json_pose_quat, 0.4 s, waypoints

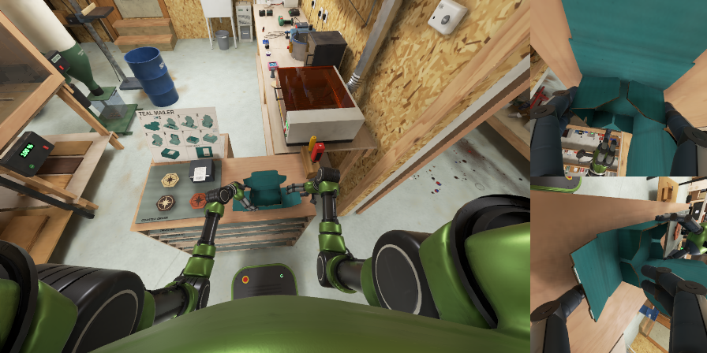R 493 -185 941, 15 73 -67, 1 68 73, 63, tips 0 -41 146, 12 39 146, -12 39 146. L 494 18 917, -3 -65 -76, 100 4 -7, 111, tips 0 67 145, 12 -60 148, -12 -62 147. Base. Camera 102 -7 1761, 52 -5 -85, -9 -100 0
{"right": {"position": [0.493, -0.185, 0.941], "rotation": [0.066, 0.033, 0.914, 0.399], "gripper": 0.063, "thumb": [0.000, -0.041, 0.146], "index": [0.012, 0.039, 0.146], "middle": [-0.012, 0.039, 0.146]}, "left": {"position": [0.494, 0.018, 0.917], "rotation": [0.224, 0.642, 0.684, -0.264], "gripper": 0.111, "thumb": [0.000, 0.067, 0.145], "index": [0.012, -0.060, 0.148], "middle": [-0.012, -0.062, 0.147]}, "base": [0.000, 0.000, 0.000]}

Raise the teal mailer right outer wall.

{"right": {"position": [0.493, -0.167, 0.960], "rotation": [0.061, 0.043, 0.827, 0.557], "gripper": 0.058, "thumb": [0.000, -0.037, 0.146], "index": [0.012, 0.035, 0.146], "middle": [-0.012, 0.035, 0.146]}, "left": {"position": [0.494, 0.018, 0.905], "rotation": [0.222, 0.642, 0.685, -0.263], "gripper": 0.096, "thumb": [0.000, 0.043, 0.149], "index": [0.012, -0.035, 0.150], "middle": [-0.012, -0.047, 0.149]}}
